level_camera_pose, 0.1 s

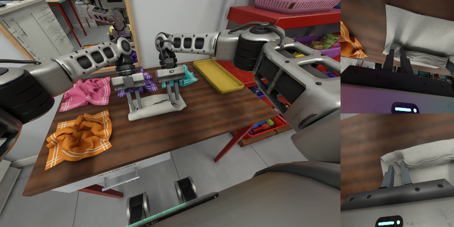R 16 334 366, 16 85 -50, -95 0 -32, 17. L -137 334 316, 17 85 -50, 95 0 32, 17. Base. Head -17 50. Camera 1099, 0 77 64, 100 0 0
R504583342516585450405500468017 L466583329517585450595500532017 B500500500 E500500

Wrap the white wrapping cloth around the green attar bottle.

R505582343516587453405500468017 L465582330516587453595500532017
